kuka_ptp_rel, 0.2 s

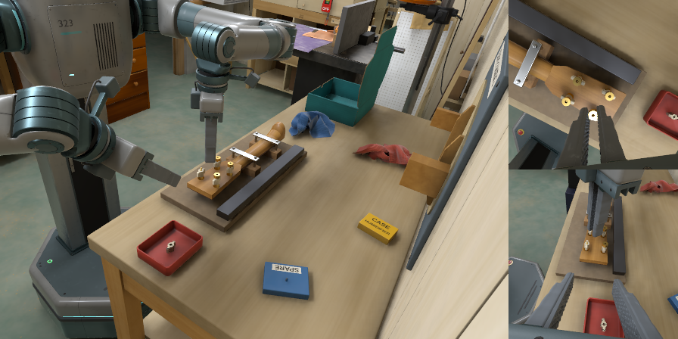R joints 81 49 -73 96 -59 72 -54, 606 -141 173, -10 71 -70, 99 13 0, 60. L joints 90 19 -81 100 -89 99 126, 576 25 133, 1 0 -100, 71 -71 0, 13. Torso joints 682. Base. Camera 1084 -479 581, -50 67 -56, 76 65 10

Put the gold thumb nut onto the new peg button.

R: PTP_REL {A1 0.03, A2 0.00, A3 -0.05, A4 -0.01, A5 0.02, A6 -0.02, A7 -0.01}
L: PTP_REL {A1 -0.89, A2 -0.69, A3 -0.53, A4 0.40, A5 -0.73, A6 -0.64, A7 0.96}
L: GRIP(0.1)
